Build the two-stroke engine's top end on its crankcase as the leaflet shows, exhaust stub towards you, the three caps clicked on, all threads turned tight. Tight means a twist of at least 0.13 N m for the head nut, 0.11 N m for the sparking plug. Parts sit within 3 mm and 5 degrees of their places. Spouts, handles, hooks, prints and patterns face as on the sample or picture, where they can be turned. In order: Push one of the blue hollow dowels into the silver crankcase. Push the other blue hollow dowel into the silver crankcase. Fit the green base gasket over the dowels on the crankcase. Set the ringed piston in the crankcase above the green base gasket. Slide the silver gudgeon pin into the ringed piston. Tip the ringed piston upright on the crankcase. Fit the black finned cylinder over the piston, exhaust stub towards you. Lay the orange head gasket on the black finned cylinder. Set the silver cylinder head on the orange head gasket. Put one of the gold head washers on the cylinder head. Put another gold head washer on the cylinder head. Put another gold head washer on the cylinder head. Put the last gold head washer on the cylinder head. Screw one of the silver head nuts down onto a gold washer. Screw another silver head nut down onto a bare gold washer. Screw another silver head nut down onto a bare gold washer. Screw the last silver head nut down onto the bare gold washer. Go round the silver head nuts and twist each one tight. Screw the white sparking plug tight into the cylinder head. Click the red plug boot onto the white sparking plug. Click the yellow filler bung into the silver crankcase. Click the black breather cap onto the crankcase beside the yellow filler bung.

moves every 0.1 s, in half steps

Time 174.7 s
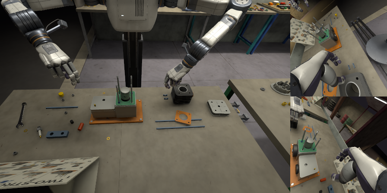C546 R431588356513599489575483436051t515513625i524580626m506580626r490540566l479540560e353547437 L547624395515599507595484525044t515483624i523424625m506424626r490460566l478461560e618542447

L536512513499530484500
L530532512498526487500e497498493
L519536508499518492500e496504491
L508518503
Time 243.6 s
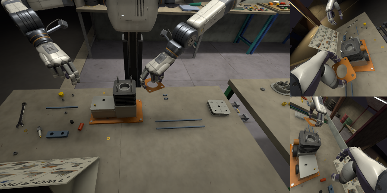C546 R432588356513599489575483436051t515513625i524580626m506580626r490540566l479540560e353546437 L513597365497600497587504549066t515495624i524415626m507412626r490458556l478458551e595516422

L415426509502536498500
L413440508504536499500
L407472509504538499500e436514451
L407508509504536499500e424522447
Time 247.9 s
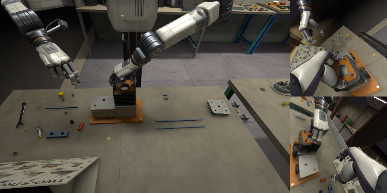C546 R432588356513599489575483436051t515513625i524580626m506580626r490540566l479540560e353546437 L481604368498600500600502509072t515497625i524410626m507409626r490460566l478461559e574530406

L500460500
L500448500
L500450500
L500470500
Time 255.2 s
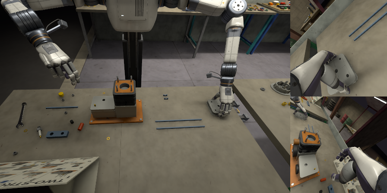C546 R431588356513599489575483436051t515513625i524580626m506580626r490540566l479540560e353546437 L614652378500600503500497600096t516515622i521396625m504400625r488400622l473402606e622547460

Lt497464505
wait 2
L502496500
L500484500
L492466499500502500500
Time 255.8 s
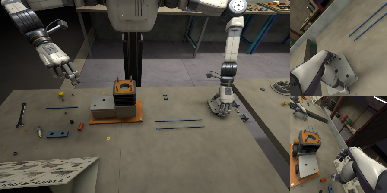C546 R432588356513599489575483436051t515513625i524580626m506580626r490540566l479540560e353546437 L614651378500600504500496600096t516515622i521396625m504400626r488400622l473403606e623547461

L476448496498508502500t496465505
L450438495498516500500
L426440494500524500500
L414442494500528500500
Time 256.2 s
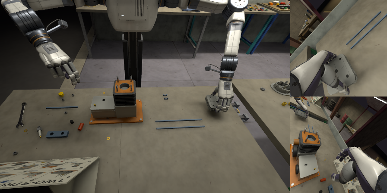C546 R432588356513599489575483436051t515513625i524580626m506580626r490540566l479540560e353546437 L607641377500600503508497600096t514515622i521396625m504400626r488400622l473403606e624543465

L415448496500528500500
L415446496500528500500
L415446496500528500500
L415446496500528500500
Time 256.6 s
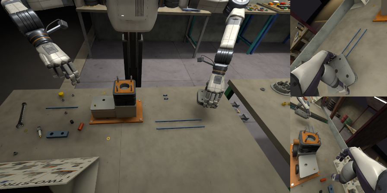C546 R432588356513599489575483436051t515513625i524580626m506580626r490540566l479540560e353546437 L589630376501600503528497596096t514515622i521396625m504400626r488400622l473403606e624541464

L416446494500528500500
L416446494500528500500
L415448496500528500500
Re500502500 L415448496502528500500e489482463
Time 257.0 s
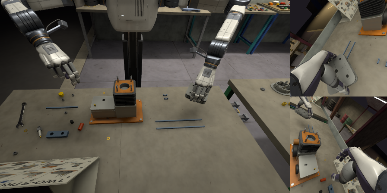C546 R432588356513599489575483436051t515513625i524580626m506580626r490540566l479540560e353546437 L571620375502600503548497588096t514515622i521396625m504400626r488400622l473403606e622539459

L415446496502528502500e485480459
L415446496500526502500t498465505i500514504r501507501l499500500e483478458
L415446496500526500500
L415446496500528500500
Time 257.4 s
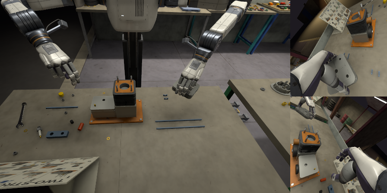C546 R432588356513599489575483436051t515513625i524580626m506580626r490540566l479540560e353546437 L551608374502600503566496575096t514515622i521395624m504400626r488400622l472403606e619535450

L415446496500528500500
L415446496500528500500
L415444496500528500500e464472444
L415446496500528500500
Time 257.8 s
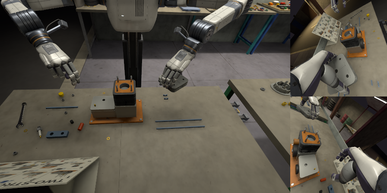C546 R432588356513599489575483436051t515513625i524580626m506580626r490540566l479540560e353546437 L533597374503600502580496559096t514515622i521395624m504400626r488400622l472403606e613530439

L415446496500528500500
L413448496500528502500
L414452494500528502500e451480446
L409464495500528500500e444484443
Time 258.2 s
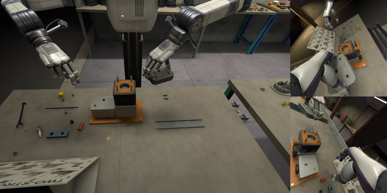C546 R432588356513599489575483436051t515513625i524580626m506580626r490540566l479540560e353546437 L518587373503600502590497544096t514515622i521395624m504400626r488400622l472403606e603526427

L407478495498528500500e436492441
L403498496500528500500t498466505e430504440
L403510496500528500500e423512441
L405520497500528500500e421522445
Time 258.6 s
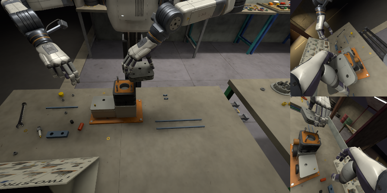C546 R431588356513599489575483436051t515513625i524580626m506580626r490540566l479540560e353546437 L495585372504600501598496522096t514515622i521395624m504400626r488400622l472402606e588527414

L411522498498528502500e425524454
L440522497498518502500e447518470
L472518499500508500500e476510487
L496510501
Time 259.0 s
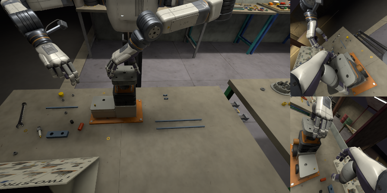C546 R431588355513599489575483436051t515513625i524580626m506580626r490540566l479540560e353546437 L481590371504600501600496508096t514515622i521395624m504400626r488400622l472402606e576531407

L502502502
hold
hold
L496506499498500502500
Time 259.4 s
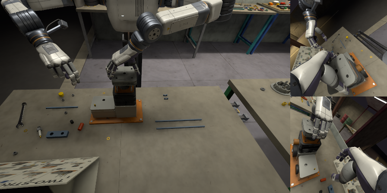C546 R432588356513599489575483436051t515513625i524580626m506580626r490540566l479540560e353546437 L482591371504600501600496508096t514515622i521395624m504400626r488400622l472402606e576531407

L496516499496500501500
L498518502t498467505m501511500r500507501
L498512500
L498510502
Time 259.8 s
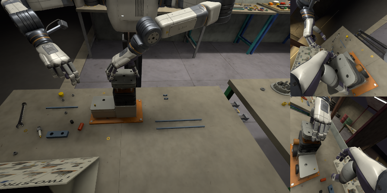C546 R432588356513599489575483436051t515513625i524580626m506580626r490540566l479540560e353546437 L481595371503600499600497508096t514515622i521395624m504400626r488400622l472402606e576533407

L500508502
L502504502
L502500500
hold
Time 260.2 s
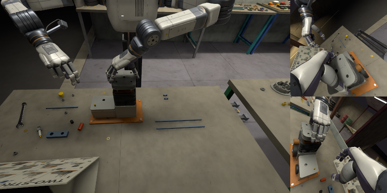C546 R432588356513599489575483436051t515513625i524580626m506580626r490540566l479540560e353546437 L481596371503600499600497508096t514515622i521395624m505400626r488400622l472402606e576534407

hold
L500510500
L500524502500500498500
L500530502
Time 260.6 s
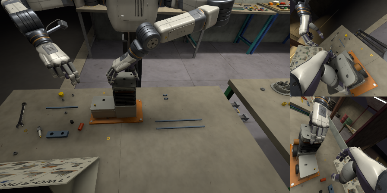C546 R431588356513599489575483436051t515513625i524580626m506580626r490540566l479540560e353546437 L481600371504600499600496508096t514515622i521395624m505400626r488400622l472402606e576535406

L498524500
L498518500t498468505m500511500
L500512500
L500504500e498494500
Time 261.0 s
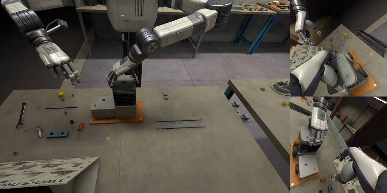C546 R432588356513599489575483436051t515513625i524580626m506580626r490540566l479540560e353546437 L481603371503600499600497508096t514515622i521395624m504400626r488400622l472402606e575538406

hold
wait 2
L502506500t499484504i500507502m500505500r500504501
Lt501500500i500501500m500500501r500500501
Lt500502499i500498499m500498500r500498500l500498499
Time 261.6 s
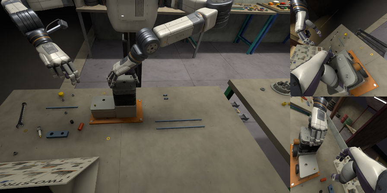C546 R431588356513599489575483436051t515513625i524580626m506580626r490540566l479540560e353547437 L481603371503600499600497508096t514517621i521395624m504399626r488400622l472402606e575537406

Lt500505497i500495497m500496500r500496500l500496498
Lt500505497i500492496m500488496r500488496l500492496
L500500500t500502498i500495497l500489493
Lt501498500i500498499m500494497l500493496
